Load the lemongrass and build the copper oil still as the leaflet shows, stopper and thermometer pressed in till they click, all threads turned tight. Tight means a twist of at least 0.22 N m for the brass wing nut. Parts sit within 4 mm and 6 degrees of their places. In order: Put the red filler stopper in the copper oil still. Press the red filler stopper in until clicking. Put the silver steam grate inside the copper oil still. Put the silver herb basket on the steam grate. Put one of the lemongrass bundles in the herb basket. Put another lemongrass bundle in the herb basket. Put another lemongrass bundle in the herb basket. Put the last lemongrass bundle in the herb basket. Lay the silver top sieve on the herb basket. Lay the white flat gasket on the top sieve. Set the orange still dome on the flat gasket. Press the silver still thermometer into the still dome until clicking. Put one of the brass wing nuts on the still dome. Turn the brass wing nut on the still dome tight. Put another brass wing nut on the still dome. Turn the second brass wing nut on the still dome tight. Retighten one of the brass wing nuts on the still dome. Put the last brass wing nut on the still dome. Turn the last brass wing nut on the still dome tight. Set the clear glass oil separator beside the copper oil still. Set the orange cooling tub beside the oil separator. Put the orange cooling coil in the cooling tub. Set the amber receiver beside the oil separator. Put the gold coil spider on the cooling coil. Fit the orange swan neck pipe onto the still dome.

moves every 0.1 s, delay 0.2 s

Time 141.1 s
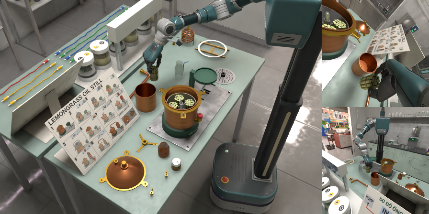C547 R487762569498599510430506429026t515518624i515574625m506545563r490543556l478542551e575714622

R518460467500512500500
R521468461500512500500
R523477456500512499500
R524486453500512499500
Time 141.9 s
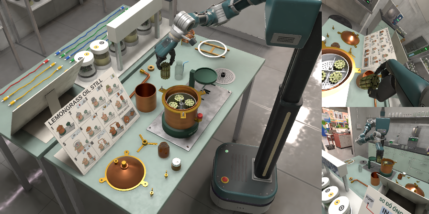C547 R503739537501599511410506457026t515518624i515574625m506545563r490543556l478542551e568718604

R526508452500510500500e498509460
R525512453501510500500e500508460
R522516458501509500500e500504465
R519518464500508500500e495498476
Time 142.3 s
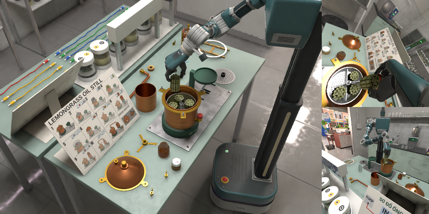C547 R514741517503599510404505471026t515518624i515574625m506545563r490543556l478542551e568723587

R513518476500505500500e491493489
R507517489500502500500e490491500
R503512497e493493504
R502506500e497497503
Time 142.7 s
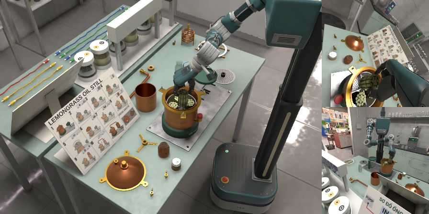C547 R520748504504599511402506481026t515518624i515574625m506545563r490543556l478542551e566722581

Re499499501
hold
hold
R500500500500501500500
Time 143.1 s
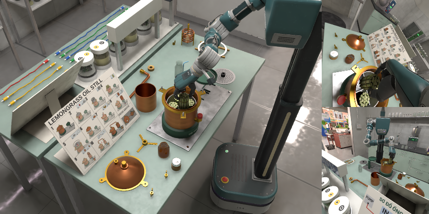C547 R520752503504599510402506481026t515518624i515574625m506545563r490543556l478542551e564720582

hold
R501499499t502515497
hold
R501502499
R501506499499500500500
